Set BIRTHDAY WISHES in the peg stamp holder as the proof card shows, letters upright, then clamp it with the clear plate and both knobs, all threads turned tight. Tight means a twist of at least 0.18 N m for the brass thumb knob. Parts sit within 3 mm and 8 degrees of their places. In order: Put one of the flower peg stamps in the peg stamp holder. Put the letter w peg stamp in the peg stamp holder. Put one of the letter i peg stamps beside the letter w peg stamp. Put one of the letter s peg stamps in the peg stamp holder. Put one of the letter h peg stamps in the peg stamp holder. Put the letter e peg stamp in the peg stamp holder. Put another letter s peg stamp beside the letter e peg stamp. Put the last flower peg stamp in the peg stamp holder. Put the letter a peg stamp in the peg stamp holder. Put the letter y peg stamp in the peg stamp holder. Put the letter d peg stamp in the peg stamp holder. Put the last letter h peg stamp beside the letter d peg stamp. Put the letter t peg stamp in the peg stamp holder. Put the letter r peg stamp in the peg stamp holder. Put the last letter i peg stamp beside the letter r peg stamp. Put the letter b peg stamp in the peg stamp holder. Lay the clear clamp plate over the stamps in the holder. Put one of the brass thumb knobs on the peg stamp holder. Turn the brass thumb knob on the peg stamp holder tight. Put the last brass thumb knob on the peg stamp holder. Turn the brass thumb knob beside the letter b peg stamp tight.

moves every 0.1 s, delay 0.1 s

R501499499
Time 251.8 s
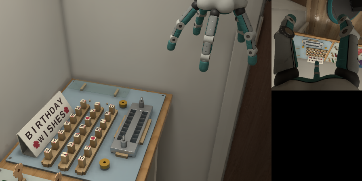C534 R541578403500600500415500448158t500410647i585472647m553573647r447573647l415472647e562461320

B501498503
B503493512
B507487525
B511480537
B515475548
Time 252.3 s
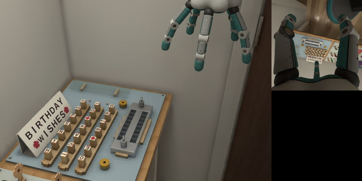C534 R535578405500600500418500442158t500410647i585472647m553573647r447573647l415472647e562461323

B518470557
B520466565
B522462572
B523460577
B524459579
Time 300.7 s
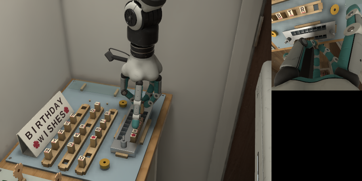C534 R503630423499600500599501512012t500486646i602467638m508511645r492512646l399467639e536478386

R501499499
hold
R501499500
R501503499
R501509498500501500500
R501512498
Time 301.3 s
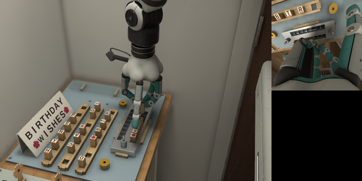C534 R503631422500600500599500512012t500486646i602467638m508511645r492512646l399467639e535479387

R501511499
R502510500
R501509500
R501508500
R501508499
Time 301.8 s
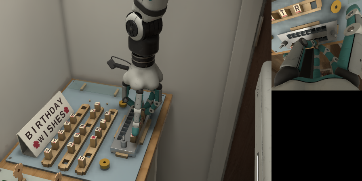C534 R503637422500600500599500512012t500486646i602467638m508511645r492512646l399467639e532483390

R501508500
R500508500
R500505500
hold
R501499500
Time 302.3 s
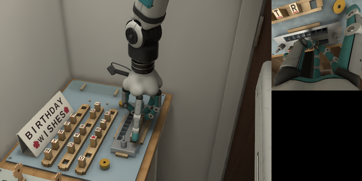C534 R503641422500600500599500512012t500486646i602467638m508511645r492512646l399467639e531485391

hold
Rt500501500m498498499r501497499l496499497
Rm499499500r500499500l498499498
Rt500500499m500501500r500501500l499500500
Rt500500499m501501500
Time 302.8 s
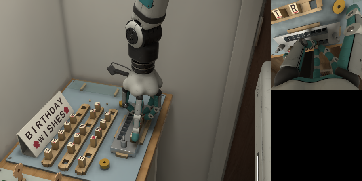C534 R503641422500600500599500512012t500486647i602467638m507510646r491512647l399467639e531485391

Rt500499500m501501500r500501500l499500499
Rm501501500r499501500
Rt500498500m501502500r499502500
Rm501502500
Rt500498500i505498496m502502501r499501500l495498497
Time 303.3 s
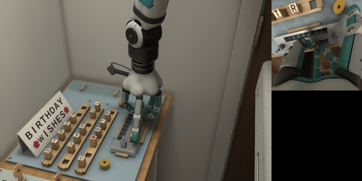C534 R503641422500600500599500512016t500484646i602467638m509512646r490514647l399467639e531485391

Ri508497494m502502501l492497493
Rt500498501i508497494l491497492
R501496500i506498495l493498494
R501492500i504499497l495499496
R501486499m500501500
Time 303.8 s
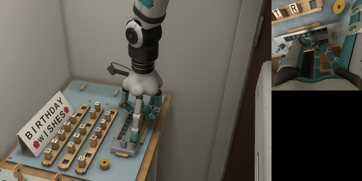C534 R503640423500600500599500512020t500482647i610464631m511514647r490515647l390464631e532484391

R500481499500499500500i502499498
R495480498500490500500l499500499
R489482498500477500500
R480487497500465500500i502499498
R473494495500457500500i503499497
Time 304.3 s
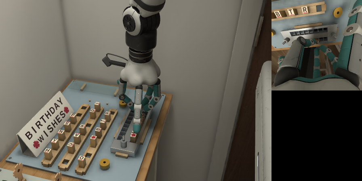C534 R500631422500600500594500534021t500481647i611464631m511515646r490515647l387464629e533479385

R465498494500453500500
R460499493500451500500i501500499
R457499493500451500500i501500499
R455499492500451500500i502500498
R454499492499451500500
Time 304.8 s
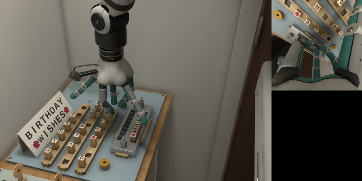C534 R479631419500600500534499594021t500481647i611464631m511515647r490515647l387464629e523484382

R455499492499452500500
R459500493500452501500i503499497
R464501494500451501500
R471504495500455501500
R478508497500461501500i502499498
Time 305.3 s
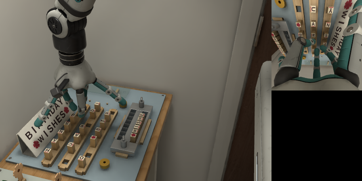C534 R457631415501600500447500585021t500481647i612464630m511515647r490515647l387464629e513492379

R487511498500473500500
R495514499500487500500
R500515500
R501514501
R501511500
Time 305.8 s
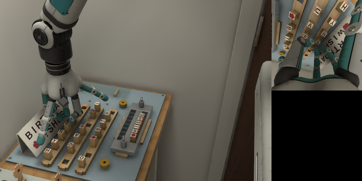C534 R452638414501600500423500563021t500481647i613463629m511515647r490515647l387464629e509499381

R501508500
R501504500
R501501500
hold
hold
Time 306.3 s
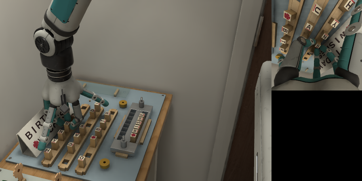C534 R452641414500600500423500564021t500481647i613463629m511515647r490515647l387464629e508500381

R501499499t500503500m499498500r502498500
Rt500506500m497496500r503496500
hold
Rt500503499i499500501m499498499r502497499l501500501
Rt500503498i497501503m498497498r502497498l504501504
Rt500504498i496502504m498496498r502497498l505501504
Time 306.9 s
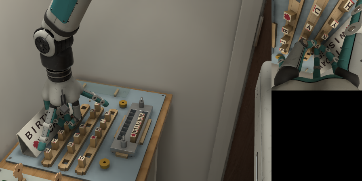C534 R452641414500600500423500564013t500486647i613463629m509513647r492511647l387464629e508500381

Ri495502504l506502505
R501498500i496501503l505502504
R501494500l505502504
R501489500i495501504l505501504
R501482500
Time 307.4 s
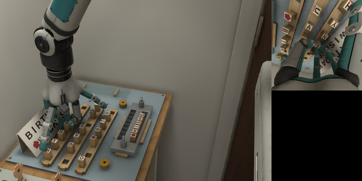C534 R452640414500600500423500564011t500487647i607465634m509512647r493510646l395466636e509499380

R502478500
R505477501
R512480503
R524486508
R536492513
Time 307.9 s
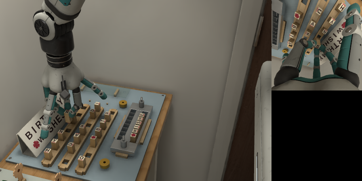C534 R455630415500600500423500563011t500487647i603466638m509512647r493510646l398466638e515491379

R547497517
R554499518m497496498r502499500
R556500519
R554500519
R548501516i501500499m498497498r502500499
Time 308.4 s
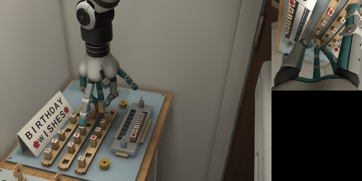C534 R481629424500600500423500564011t500487647i603466638m509512647r493510647l398466638e528483385

R540502513l499500499
R527502508t500502499r501500500l498500498
R514501504i502499498m498498499l497499497
R505500501i502499498m498497499l497499498
Rr501499499
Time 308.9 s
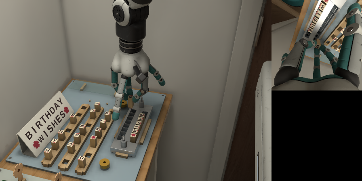C534 R496630429500600500423500563012t500487647i604466636m509513647r493511647l396466636e533481388

Ri502500499l498500499
R501499500t500501499i502500499m498497498l499500499
R501500500i502500498m498498499l498499498
R501505500500501500500i502499498
R501510500t500503499m498497498
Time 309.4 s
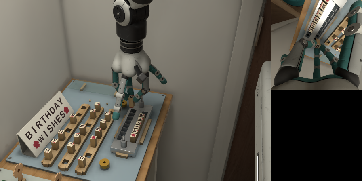C534 R496630429500600500423500564012t500486647i606466634m509512647r493510647l393465634e532482389

R500512499500501500500i500500501l500500501
R500511499500501501500t500504498i498501502m498496497l502501502
R501510499t500503498i496501503m498497498l503501503
R502508500t500503499i498501501l502501502
R501508500i499500501m498496498
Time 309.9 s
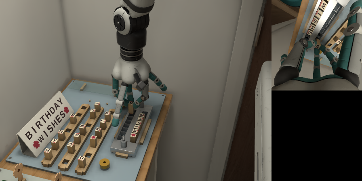C534 R496637429500600500424500565011t500487646i605466636m509512647r493510647l394465635e530486392

R501508499t500503499i499500501m497496498r502499499l498500499
R501508499i498501502m498496498
R501506500i499501501m498497498r501499499
R501504500t500502499l498499498
R501501499i502499498m498498499r500501500
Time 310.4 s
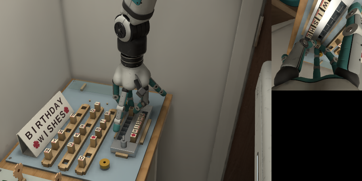C534 R496641429500600500424500565011t500487647i604466637m509512647r493510646l394466635e529488393

Ri502499498l497499497
Ri503499498
R501499500t500501499i501499499m499498499r501500500l497499497
Ri499500501m500499500r500499500l499499499
Rt500499500i498501502m501500500r500499500l499500499
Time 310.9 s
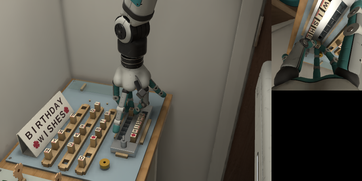C534 R496641429500600500424500565012t500486647i607465635m509513647r493511647l395466636e529488393

Rm501501500r499500500
Rt500499500r499501499
Rt500499500i499500500m501501500r499502500l497499498
Rt500497500m502503500r498504500
Rt500496500i502499498l495498496
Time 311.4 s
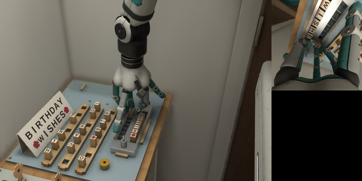C534 R496641429500600500424500565015t500485647i604466637m510514647r492512646l397467638e529488393

Ri506498495m501501499r498503500l494498495
Ri508497493
R501498500i506498495l496498496
R501494500l496498496
R501489499i504499496
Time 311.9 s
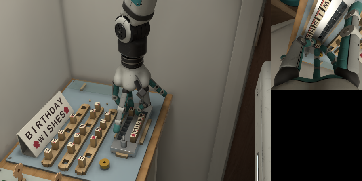C534 R496641429500600500424500565021t500481647i606465635m511515646r490515646l392465633e529488393

R501484499
R501480499500502500500i504499496l496499496
R500480499500509500500i504499497
R499484499500519500500
R498491499499531500500
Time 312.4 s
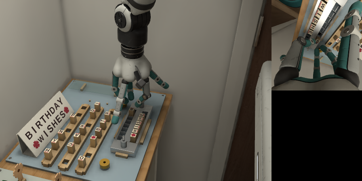C534 R496632429500600500430500572021t500481647i607465635m511515646r489515646l391464633e532482389

R498497499499540500500i504499497
R498503498500538500500i504499496
R498508498500531500500i504499496
R499512499500518500500
R500515500500507500500
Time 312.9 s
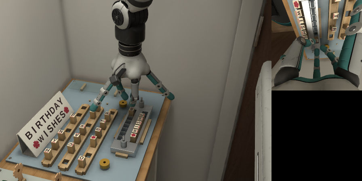C534 R495633428500600500484500599021t500481647i612464630m511515646r489515646l391465633e531484390

R501516499
R501514499
R501510499
R501507500
hold
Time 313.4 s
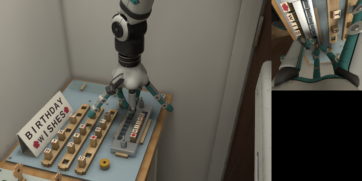C534 R495640428500600500487500599021t500481647i613464629m511515646r489515646l391465633e528489393

hold
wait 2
Rt500503499m499499500r501499500
Rt500506499m498497500r502496500
Rt500505500
Rm497496500r502496500
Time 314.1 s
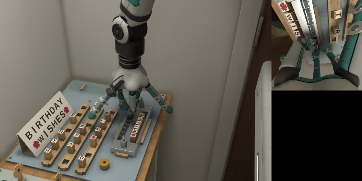C534 R495641428500600500487500599017t500485646i613464629m510514646r490513647l391465633e528489393

Rt500502499i499500501m499499499r501498499l497499497
Rt500502498i495501504m499499499r502498498l499500499
Rt500504498i494501505m499498499r503497498l501500500
R501495500i494502505l501500501
R501489500i495502504r501496499
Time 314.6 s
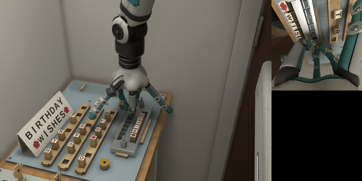C534 R495641428500600500487500599012t500487646i609465632m508511646r492513646l394465635e528488393

R501482499i495502504l499500499
R501478499500501500500i496501503m499499499
R501478499500506500500i497501503r502496498
R503480499500513500500l502501501
R506487499500527500500m499500500l503501502
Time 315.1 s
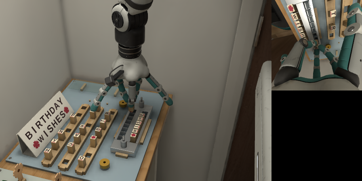C534 R495631428500600500493500600011t500487646i603466637m508510645r491512647l394466635e532482388

R509493499500539500500i500500499l504501503
R511497498500546500500i502499498
R512499498500548500500i501499499
R512500498500548500500i499500501
R512500498500547500500
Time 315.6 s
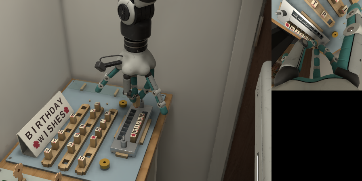C534 R500629428500600500563500577012t500487646i604466637m508510646r491512647l398467638e535479387

R511501498500547500500
R509502498500544500500
R507502499500531500500
R504501499500518500500
R502500499500508500500
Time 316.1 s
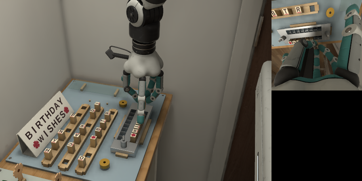C534 R504630427500600500599500517012t500487646i602467638m508510646r491512647l398467638e537479388

hold
hold
R501505500
R501510500500499500500
R501512499
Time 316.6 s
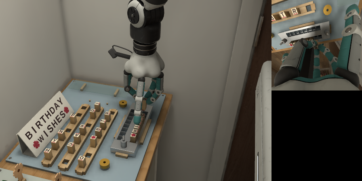C534 R505632427500600500599500513012t500487646i602467638m508510646r491512647l398467638e536480389

R502511499
R502510499i501500499m499500500r502495498
R501509500
R500508500
R500508499i499500500r502495497
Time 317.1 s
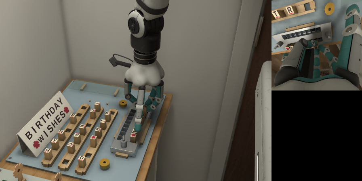C534 R505638427500600500599500513012t500487646i602467638m508511646r491512647l398467638e533484392

R500508499
R500507500
hold
hold
hold
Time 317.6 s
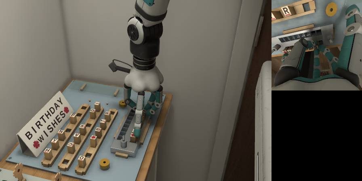C534 R504641427500600500599500513011t500487646i601467638m507511646r491512647l397467638e532486393

Rt500501499r501498499
Rt500499500r500499500
Rm500501500r500501500
Rm501501500r499501500
Rt500499500m501502500
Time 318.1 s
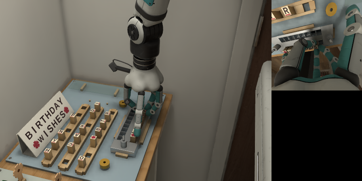C534 R505641427500600500599500513014t500485647i601467638m508511646r491513647l397467638e532486393

Rm502502500r499501500
Rt500497500m502502500r498502500
hold
Rm501501500
Rr500501500
R501498499
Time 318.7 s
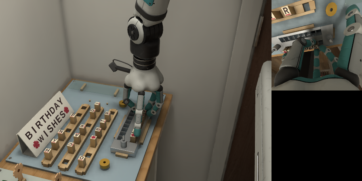C534 R505641427500600500599500513020t500482647i601467638m510513646r489515647l397467638e532486393

R501493499l499500500
R500487500l499500500
R500482500t500499500i505498496m501501501l496499496
R497480497i508498495l495498495
R491481491i508498494l492497493
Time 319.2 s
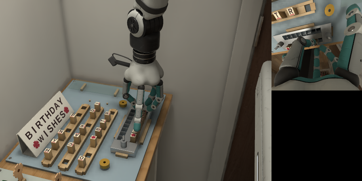C534 R504634426500600500599500513021t500482647i605465635m510514646r489515647l396466637e535481390

R481486483i507498495l491497492
R471493475i503499497
R464498469
R459499465500501500500i504499496
R458499464l497499497
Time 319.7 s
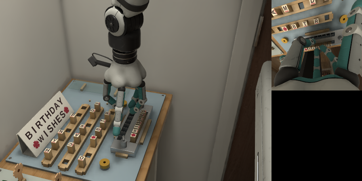C534 R488631413500600500599500513021t500481647i609464632m510514647r489515647l390464632e527480380

R460500466
R466503472
R474507479l497499497
R485511486
R494514494
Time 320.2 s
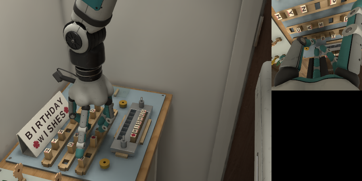C534 R471634399501600500599499512021t500481647i610465632m510514647r489515647l389464631e518484373

R500515499
R501514501
R502512501
R501509500
R501505500
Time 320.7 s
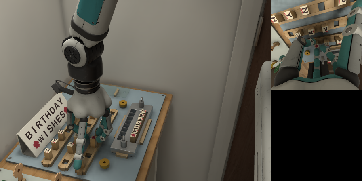C534 R471641399500600500599500512021t500481647i610465632m510514647r489515647l389464631e514489375

hold
hold
hold
R501499501
R501499502
hold
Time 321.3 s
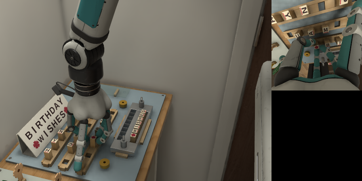C534 R471641399500600500599500512021t500481647i610465632m510514647r489515647l389464631e514489376

hold
hold
Rt500504500i503499497m498497500r503496500
Rt500505500m497496500r503495500
Rt500502499m499499499r501499499l498500498
Rt500504498i502499498m498497498r503496498l500500499
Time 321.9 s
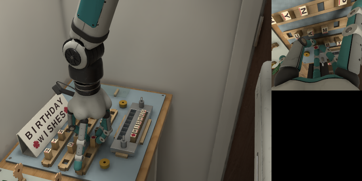C534 R471641400500600500599500512014t500485647i610465632m509512647r491512647l389464631e514489376

R501497501i499500500l502501502
R501492501i499500501m498498499l502500502
R502486500i499500501l501500501
R501480500l501500501
R503477501i499500500m499499500
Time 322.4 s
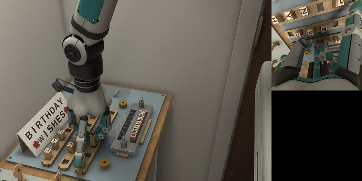C534 R471637400500600500599500512012t500486646i607465634m508511645r492512647l392465634e517486374

R506477504
R513483512
R523490521i496502503l501500501
R533496529
R540498535
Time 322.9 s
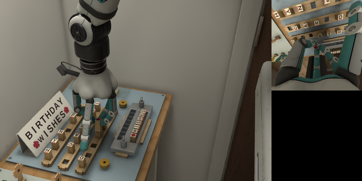C534 R478629406500600500599500512012t500486646i604466636m508511646r492512647l393465635e525480377

R543499538
R544500538
R540501536
R535501531
R527502523
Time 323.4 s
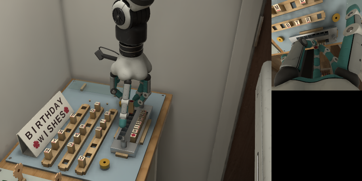C534 R500629426500600500599500512012t500486646i602467638m508511646r492512647l393465635e536479388

R517502514
R508501506
hold
R501499500
hold
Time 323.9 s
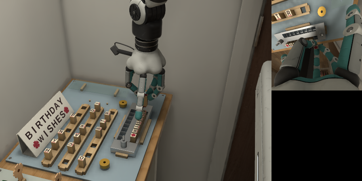C534 R506630431500600500599500512012t500486646i602467638m508511646r492512647l393465635e537480390

hold
R501505500500501500500
R502511501
R502513501
R501511500
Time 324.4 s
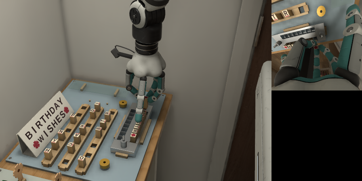C534 R506634432500600500599500512012t500486646i602467638m508511646r492512647l393465635e536482392

R501510499
R501508499
R500508499
R500508499m498498499r501496498
R500508498
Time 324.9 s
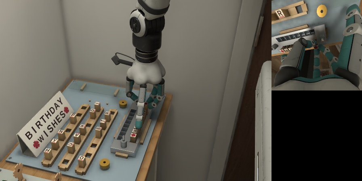C534 R506639431500600500599500512012t500486646i602467638m508510646r492512647l393465635e534486395

R500507497
hold
hold
hold
hold
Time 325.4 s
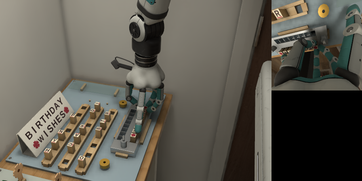C534 R506641431500600500599500512011t500486646i602467638m507510646r491511647l393465635e533487395

Rt500501500m499500500r501499499
Rt500501500m501500500r501500500
Rt500499500r500501500
Rm501501500r499501500
Rt500498500
